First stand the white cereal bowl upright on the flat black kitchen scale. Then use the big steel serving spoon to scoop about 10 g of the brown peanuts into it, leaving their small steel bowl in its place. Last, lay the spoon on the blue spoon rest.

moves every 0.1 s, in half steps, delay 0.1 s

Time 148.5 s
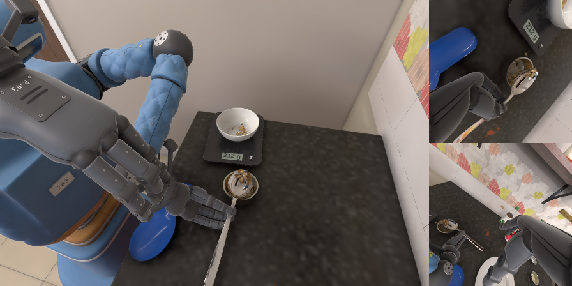C548 R471556290499600500594500465096t517487622i529606624m506607625r482607621e399538245 L505622308594512467503403475000t517460623i524447624m506447623r487447620e476563381

L499488506500498500500
L500478512
L503472524502494500500
L507470537502490500500
L512470553500486498500
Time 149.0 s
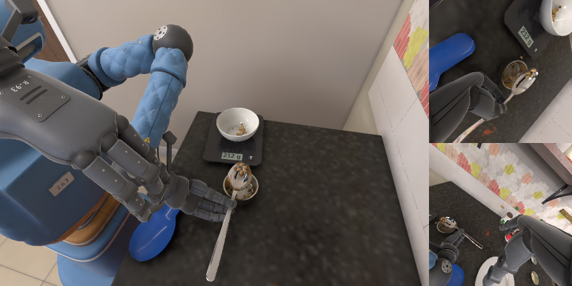C548 R471556290499600500594500465096t517487622i529606624m506607625r482607621e399538245 L506618312595512470504404474000t517460623i524447624m506447623r487447620e476561383

L514472567500484498500
L515474577500482500500
L518476580500480500500
L518480580502478500500e505488548
L518482580502478500500e501484548
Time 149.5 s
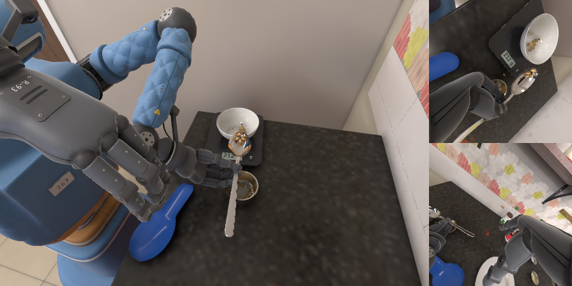C548 R471556290499600500594500465096t517487622i529606624m506607625r482607621e399538245 L511611332598512487508404475000t517460623i524447624m506447623r487447620e478556396

L516486581502480500500
L516486583502480500500
L517490578500480500500
L516492568498484500500
L509494545485492510500
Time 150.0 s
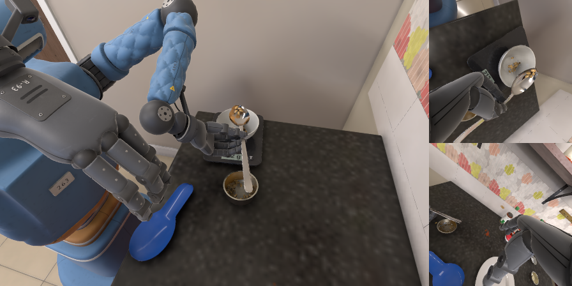C548 R471556290499600500594500465096t517487622i529606624m506607625r482607621e399538245 L516608355599512505513404476000t517460623i524447624m506447623r487447620e479553411

L503494524473500522500
L500494514466504527500
L499494510464506529500
L501494510462506530500e493528576
L502494512464506529500e490530572
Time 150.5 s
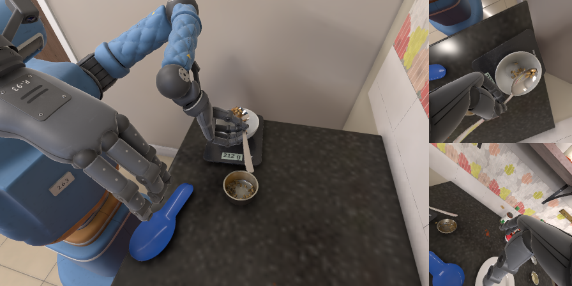C548 R471556290499600500594500465096t517487622i529606624m506607625r482607621e399538245 L517608360594535497535406503000t517460623i524447624m506447623r487447620e478558431

L502494512468510531500m500507497r500502499e489530562
L503492510473514534500
L505492509479518537500
L503490508483522537500
L503490508485526537500
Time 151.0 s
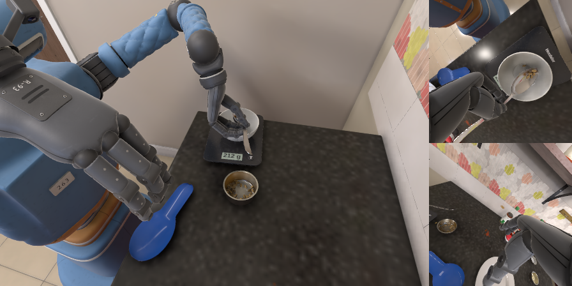C548 R471556290499600500594500465096t517487622i529606624m506607625r482607621e399538245 L518608362576560474565427520000t517460623i524447624m506447624r487447620e475565447

L505490507485526538500
L505492507485524538500
L505492505487524536500
L505492505487526536500
L505494505485526537500
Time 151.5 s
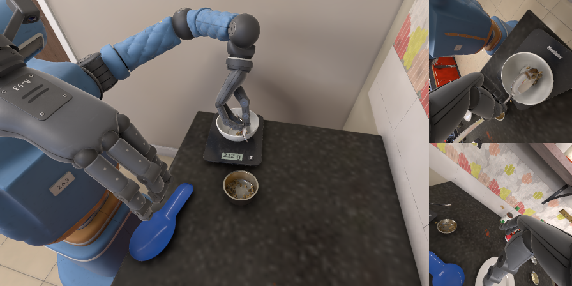C548 R471556290499600500594500465096t517487622i529606624m506607625r482607621e399538245 L518607364541576449590458509000t517460623i524447624m506447624r487447620e478572447

L505496503487522536500
L505496503488520532500e520512455
L503494504491516523500
L500496502494510517500
L498498500497506508500
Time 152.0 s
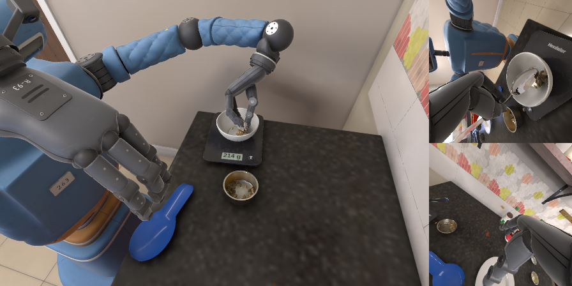C548 R471556290499600500594500465096t517487622i529606624m506607625r482607621e399538245 L519606364506576436599487494000t517460623i524447624m506447624r487447620e482577438

hold
hold
hold
hold
hold
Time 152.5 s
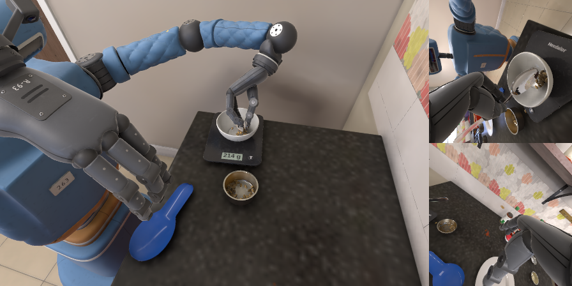C548 R471556290499600500594500465096t517487622i529606624m506607625r482607621e399538245 L519606364503576435599489492000t517460623i524447624m506447624r487447620e483577436

L496496499
hold
hold
hold
hold
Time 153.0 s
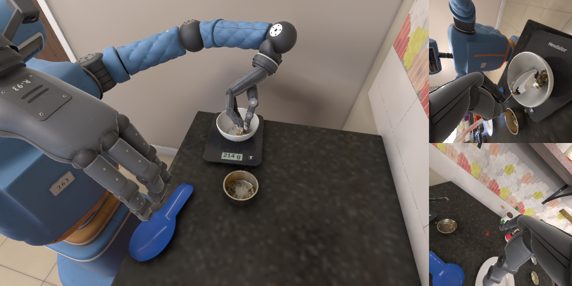C548 R471556290499600500594500465096t517487622i529606624m506607625r482607621e399538245 L519606364504576435599489492000t517460623i524447624m506447624r487447620e483577436

L498482500
L496466499500498500500
L491454493502492498500
L486452484505482495500
L478466473509468493500e486472518
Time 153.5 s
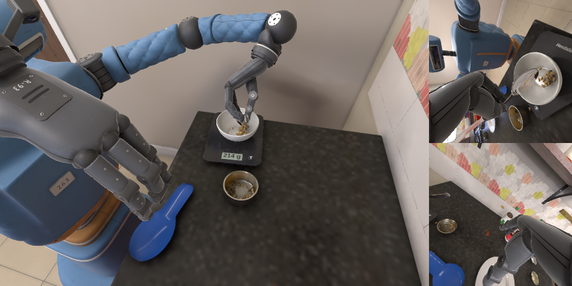C548 R471556290499600500594501465096t517487622i529606624m506607625r482607621e399538245 L518599363507577436599488497000t517460623i524447624m506447624r487447620e483575436

L473486464513456490500
L470496462515450490500
L470502460515450492500
L472504460515452494500
L472504462515452494500e490462489
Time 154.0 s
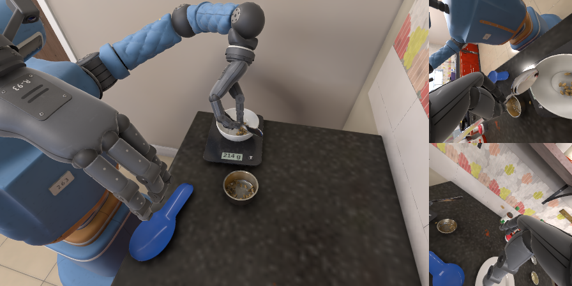C548 R471556290499600500594500465096t517487622i529606624m506607625r482607621e399538245 L512597354538582457590477536000t517460623i524447624m506447624r487447620e479568442

L472504462516452496500
L473506464516450500500
L473508464516450502500
L473510466516452502500e493452449
L473510468517452504500
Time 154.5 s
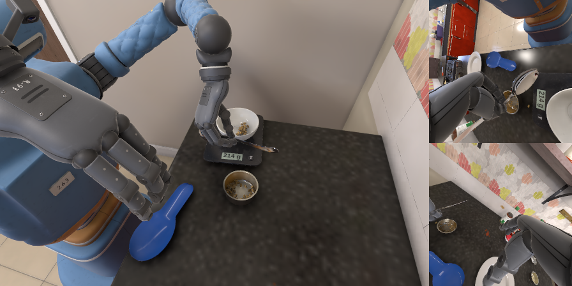C548 R471556290499600500594501465096t517487622i529606624m506607625r482607621e399538245 L506600344552585493564467569000t517460623i524447624m506447624r487447620e477557435

L473510468517450504500
L473512469517450506500
L473512469515450508500
L474512471514450510500e490476429
L472512472514452510500e488480431
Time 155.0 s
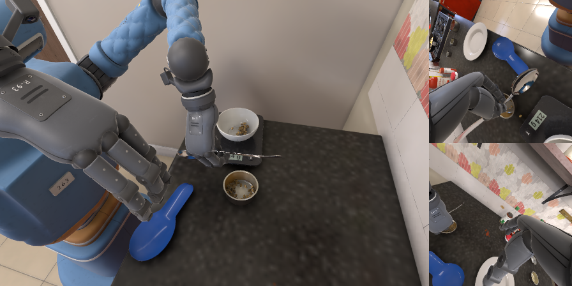C548 R471556290499600500594500465096t517487622i529606624m506607625r482607621e399538245 L499604337541586530529456585000t517460623i524447624m506447624r487447620e474545418

L470512474512452510500e488486431
L470514476510450513500
L470516476508450513500
L468516476508452515500e510524454
L466516477507452517500
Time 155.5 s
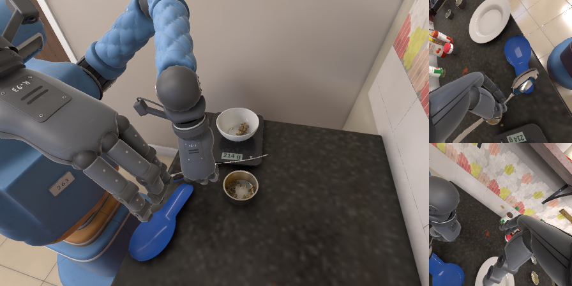C548 R471556290499600500594500465096t517487622i529606624m506607625r482607621e399538245 L490609330510585552493448585000t517460623i524447624m506447624r487447620e470541401

L467518479504452516500e511526466
L463516479504452516500e512528474
L461518479503450518500e509522477
L461522479501450518500e505516481
L459520480498452516500e513524492
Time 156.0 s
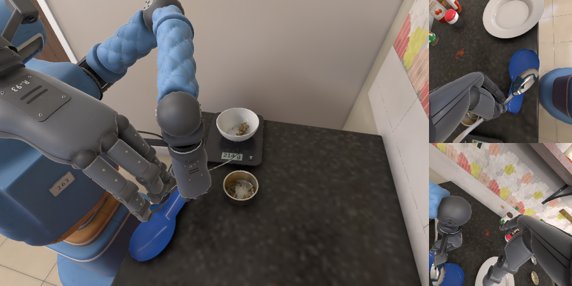C548 R471556290499600500594500465096t517487622i529606624m506607625r482607621e399538245 L479615323471581552465441572000t517460623i524447624m506447624r487447620e473547393

L459522480496454517500e520532499
L463522481496458515500
L470518486497468510500
L479514493497480507500
L490506497499490504500
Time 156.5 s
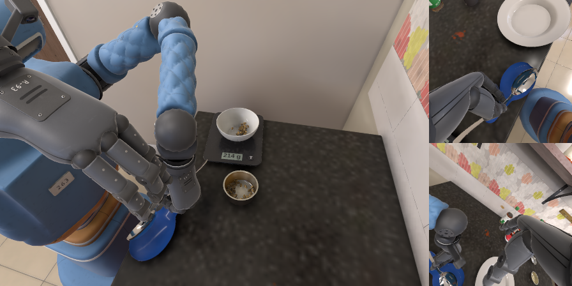C548 R471556290499600500594500465096t517487622i529606624m506607625r482607621e399538245 L468621317444576534448436557000t517460623i524447624m506447624r487447620e475552392

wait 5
L500498502
hold
Lt503473488m500508496r499502499
hold
hold
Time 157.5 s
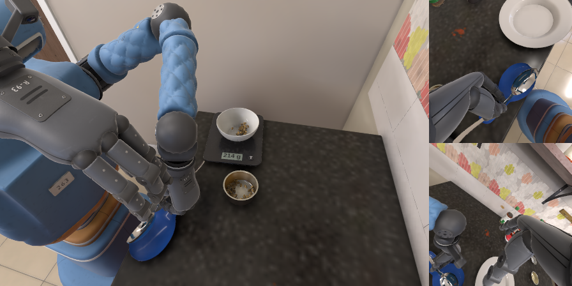C548 R471556290499600500594500465096t517487622i529606624m506607625r482607621e399538245 L468622317442575532448436556000t517460623i524447624m506447624r487447620e476552392

L500506502
L502514502
L504520501
L506522501498498498500
L504520501
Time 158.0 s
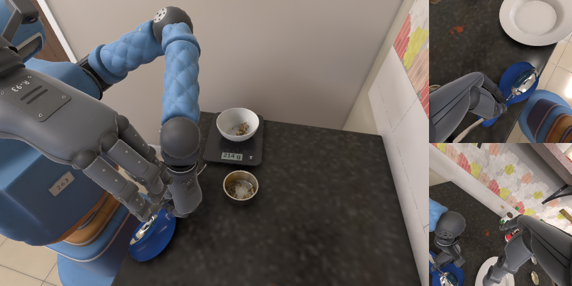C548 R471556290499600500594500465096t517487622i529606624m506607625r482607621e399538245 L469626317442575532447436556000t516460623i524447624m506447624r487446620e477554392

L504516501
L502508500
L500500500500500500500
hold
hold
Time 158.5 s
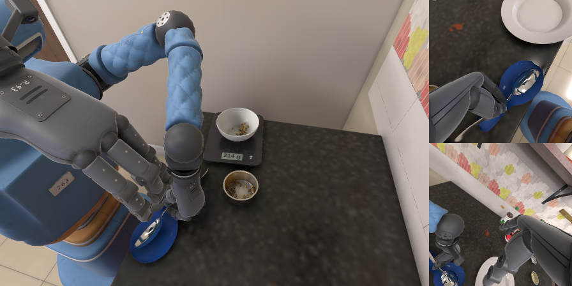C548 R471556290499600500594500465096t517487622i529606624m506607625r482607621e399538245 L470629317442576531447436556000t516460623i524447624m506447624r487446620e478556392

Lt500502500i500501500m500501500r500500501
Lt499504500i500501500m500501500r500501500
Lt499504500i500501500m500501500r500500499
Lt499501499m500500499r500500499
Lt500497499i500501499
Lt501493499
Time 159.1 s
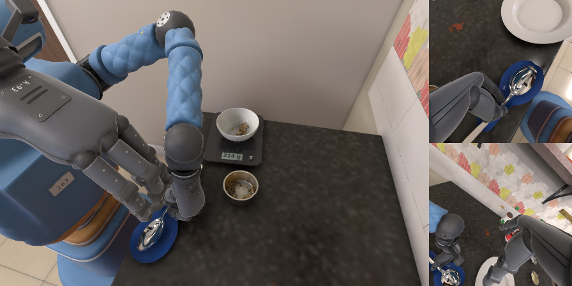C548 R471556290499600500594500465096t517487622i529606624m506607625r482607621e399538245 L470629317443576531447436556002t516465624i524446625m506447624r487446619e478556392

hold
hold
Lt500497500
Lt500497500i500501500
Lt501496499
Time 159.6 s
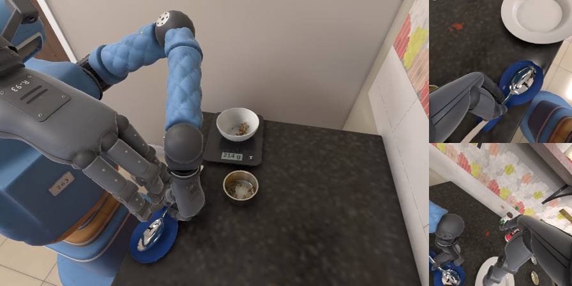C548 R471556290499600500594500465096t517487622i529606624m506607625r482607621e399538245 L470629317443576531447436556000t516462624i524445625m506446624r487446619e478556392

Lt501495498
hold
L496496503495504493500t500499500i500501500
L496496503490508485500t500501501i500499500m500499500e493482509
L494494503487508478500t500502501m500499500r500498500
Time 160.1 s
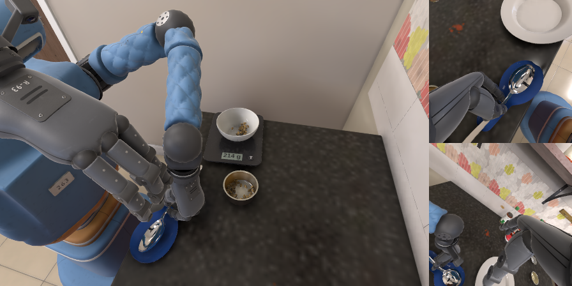C548 R471556290499600500594501465096t517487622i529606623m506607625r482607621e399538245 L470629317445577531446438557000t516462624i524444625m506446624r487446619e477556393

L494492503484510472500t500502500i500498500m500498500r500497500
L494494503482512472500t500503500i500498500m500498500r500497500e493480521
L494494503482512474500t500507499i501495499m500494500r499494501e497488523
L494494503485510478500t500508499i501492498m500492500r499491501
L494492503487508482500t501505500i501492499r499493501
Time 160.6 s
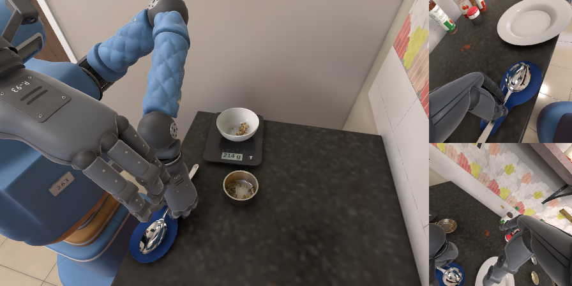C548 R471556290499600500594501465096t517487622i529606624m506607625r482607621e399538245 L470629317468592523441462571009t516466624i525440625m506442624r486442620e474548398

L494496503494506489500t501502500i500497500m500497501r500497501
Lm500499501
L498498502500500500500
L498498502
Li500501500
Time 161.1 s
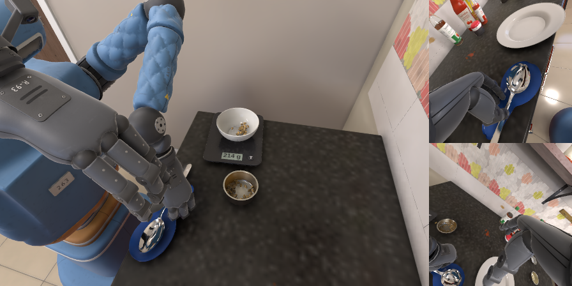C548 R471556290499600500594500465096t517487622i529606624m506607625r482607621e399538245 L469628317477596519441471575019t517471624i525435624m506436625r486436621e473545400

Lt500503500i500498500m500497500r500497500
L498492500t500508500i501492500m500491500r499491500
L500488500t500508500
L500486502
L498484502
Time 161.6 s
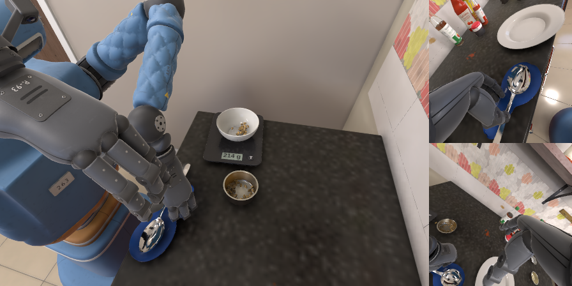C548 R471556290499600500594500465096t517487622i529606624m506607625r482607621e399538245 L469627317477596519441471575034t517478624i526428624m506428625r485428621e473545400

L500476500
L502468500
L504456499
L508440497
L509430495
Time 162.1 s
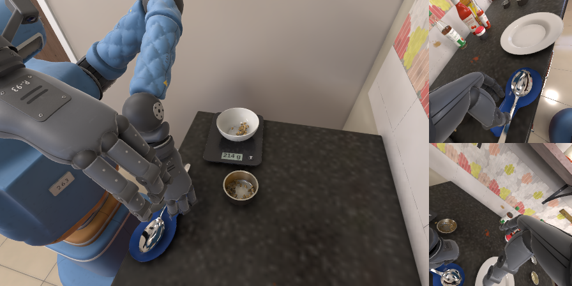C548 R471556290499600500594500465096t517487622i529606624m506607625r482607621e399538245 L470618317477596518441471575036t517479624i526427624m506427625r485427621e472543402

L507428495
L506442497
L504460499e494492499
L502480500
L500492500
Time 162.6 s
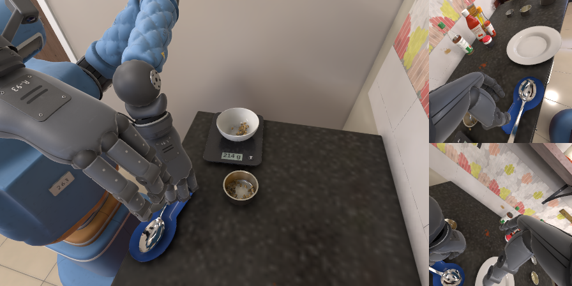C548 R471556290499600500594500465096t517487622i529606624m506607625r482607621e399538245 L473603315477596518441472575036t517479624i526427624m506427625r485427621e470540404

hold
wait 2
Lt500504501i501495502m500504498r500501499
Lt500514501i502485502m500517487r501513493
Lt500525500i502476501m500527470r502529476
Lt500528498i502475498m500523462r502531457
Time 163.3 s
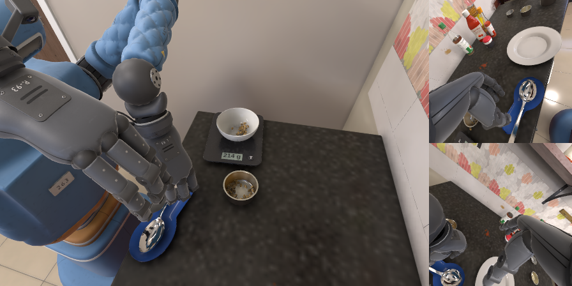C548 R471556290499600500594500465096t517487622i529606624m506607625r482607621e399538245 L473603315477596519441471575040t517484625i526420626m506434621r485431619e469540403

Lt500520497i502483497m500512468r501517460
Lr500503473
Lr500499489
Lm500499496r500500494
L499498504500498500500t500498501i499507502m500499497
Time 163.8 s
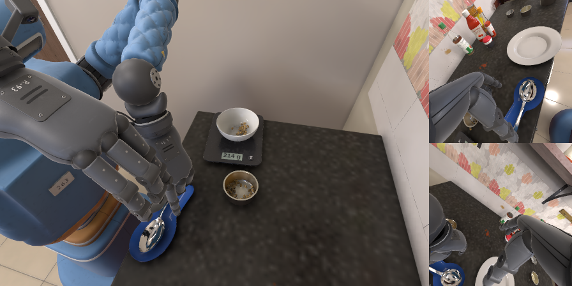C548 R471556290499600500594500465096t517487622i529606624m506607625r482607621e399538245 L473603315477596519441471575070t517512622i529395624m506457578r487459569e469540403

L498504512500494498500t500492501i499512501
L499512522497490494500t500489501i499515500m500500499
L501516532495484491500t500489501i499510497
L501518538495482491500t500490497i499510490
L501520538497480490500t500488490i499512485
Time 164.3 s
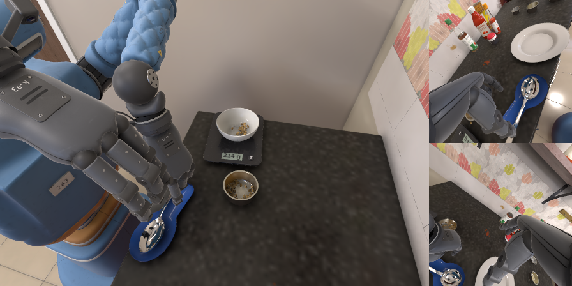C548 R471556290499600500594501465096t517487622i529606624m506607625r482607621e399538245 L473606320480597515434475571051t517501623i527411624m506456575r487460567e468538408

L501522538497480490500t500487485i499511488e504504526
L499522538497480490500t500489487i499510493e514518528
L499522538497480490500t500490493i499508498e516520526
L501520538497480490500t500491498e516520524
L499520538497480490500t501499499i500503499e515520522
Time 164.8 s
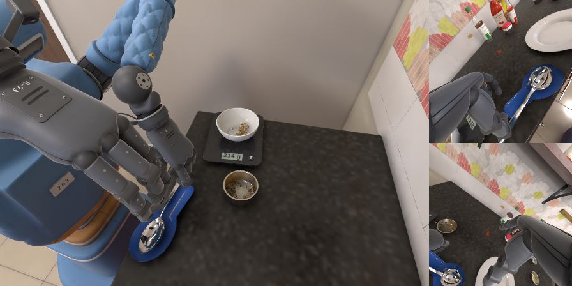C548 R472556290499600500594501465096t517487622i529606624m506607625r482607621e399539245 L474613330486599508420484557024t517483608i526428609m506456575r487460567e469539416

L499522538497482490500t501494498i500508497m500500497r500500498e509514519
L501522536497482490500t500499500i500501501m500500499r500500501
L501522536497480490500t499498500m500500501r500500501
L501524536497482490500t500497500i500502500m500500501r500500499
L501524532497486492500t500499500i500498500m500500501r500500499e513520508
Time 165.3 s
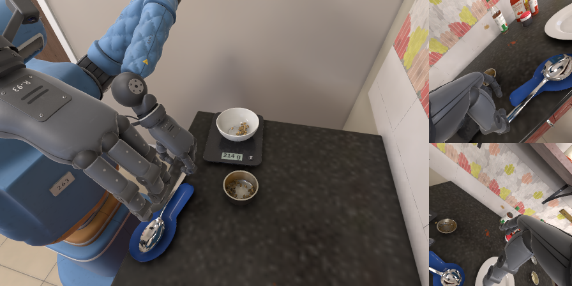C548 R471556290499600500594501465096t517487622i529606624m506607625r482607621e399538245 L475620340495600502409494541016t517477607i526433609m506456574r487460567e470541421

L502524526499490494500i500498500r500500501e523532509
L503520520499492496500r500500501
L500516514500494498500
L500516512
L501518510
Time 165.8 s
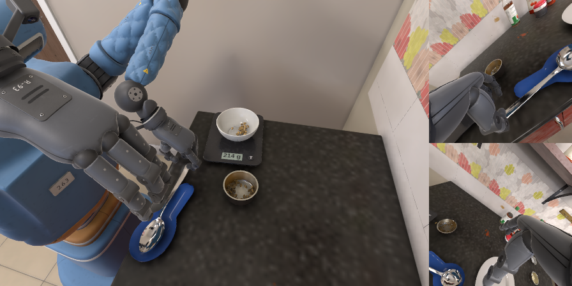C548 R471556290499600500594500465096t517487622i529606624m506607625r482607621e399538245 L476626346500600500405500532015t517475607i526432609m506456575r487460567e473546423

L503516508
L501514506
L499508504
hold
hold
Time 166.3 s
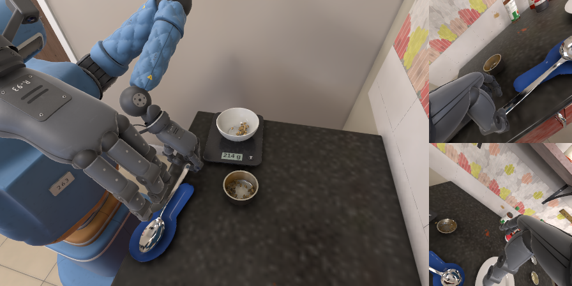C548 R471556290499600500594500465096t517487622i529606624m506607625r482607621e399538245 L477631348500600500405500532015t517475607i526432609m506456575r487460567e475549424

L498506502
L496516503
L496522501
L496522501
L496516501
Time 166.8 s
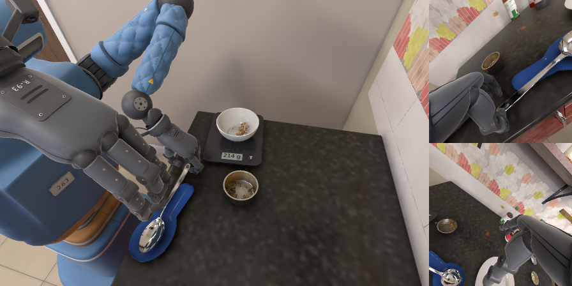C548 R471556290499600500594500465096t517487622i529606624m506607625r482607621e399538245 L477634349500600501405500532015t517476607i526431609m506456575r487460567e477551423

L498510502
L498508502
L498506500
hold
L498500500
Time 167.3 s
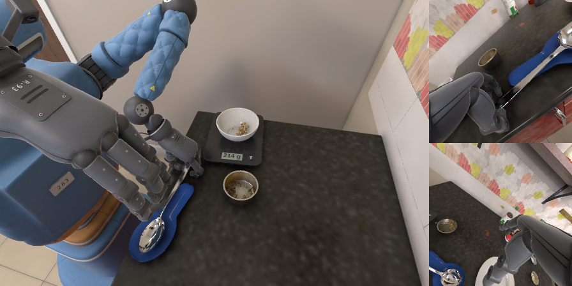C548 R471556290499600500594500465096t517487622i529606624m506607625r482607621e399538245 L477638349500600500405500532015t517476607i526432608m506456575r487460567e478553421

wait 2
Lt500495501i500504501
L498502500t500495500e499498494
Li500505500
L498502502500500500500i500505500
L496502503i500505500
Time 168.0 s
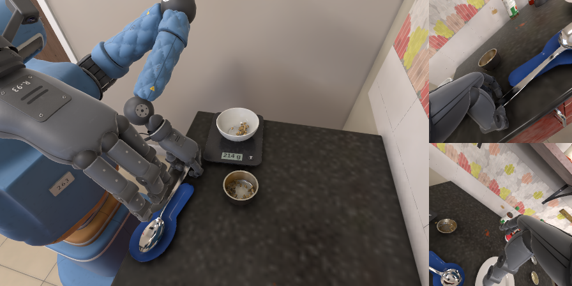C548 R471556290499600500594501465096t517487622i529606624m506607625r482607621e399539245 L477638348500600500405500532009t517471607i526436609m506456575r487460567e478552421

Lt500499500i500504500
Lt500498501i500504501
Lt500501500i500501500
Lt500499499i500502499m500500498r500500498
Lt500498499m500500497r500500497
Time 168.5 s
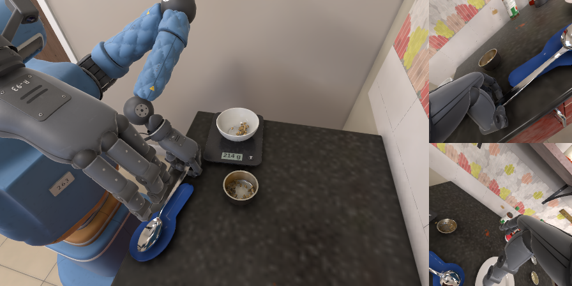C548 R471556290499600500594500465096t517487622i529606624m506607625r482607621e399538245 L477638349500600500405500532006t517470607i525440609m506456575r487460567e478552421

Lt500497499i500503499m500500497r500500497
Lm500500497r500500497
L498500500t500497500m500500497r500500497
L498494500504500499500i500503500m500500497r500500497
L498488500506500497500t500498500m500500497r500500497
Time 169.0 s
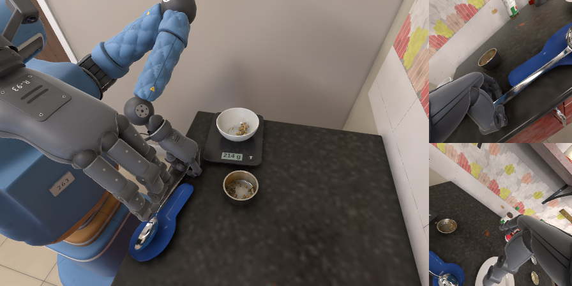C548 R471556290499600500594500465096t517487622i529606624m506607625r482607621e399538245 L477638349500600500405500532002t517468606i525442607m506456570r487460562e478553421

L500484500508500497500t500498500m500500497
L500482500508500497500t501497499i500503499m500500497r500499498
L502482500508502497500
L508484497506504497500r500499499
L515490492504508499500t500498500i500502500r500499499
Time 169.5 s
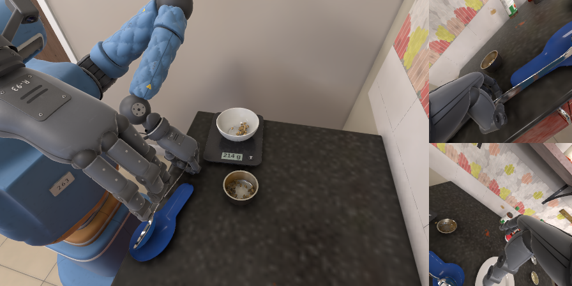C548 R471556290499600500594500465096t517487622i529606624m506607625r482607621e399538245 L477635349503600507406500533000t518466606i525445607m506456566r487459558e476549419

L519496491502512500500
L523498491500512500500t500497500
L523498489500512500500i500503499
L521496491500512498500
L515496494498510498500t500497499
